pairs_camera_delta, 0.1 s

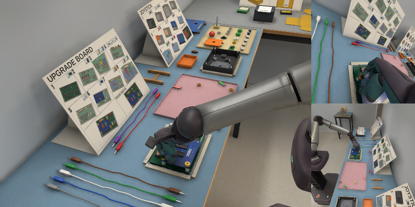R 29 168 917, 4 82 56, -48 -48 73, 3, tips 14 34 106, 18 58 108, 7 45 63, -10 42 56, -22 42 51. Base. Camera 693, -3 -82 -57

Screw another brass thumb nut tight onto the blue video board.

position x=-2 y=+2 z=-4 rotation rx=+1.4 ry=+23.9 rz=+17.2 grip=-3 thumb thumb_x=+1 thumb_y=+0 thumb_z=-1 index index_x=+0 index_y=+1 index_z=+0 middle middle_x=+0 middle_y=-1 middle_z=+0 ring ring_x=+0 ring_y=+0 ring_z=+0 little little_x=+1 little_y=-1 little_z=+1 | base forward=+0 left=+0 turn_left=+0.0
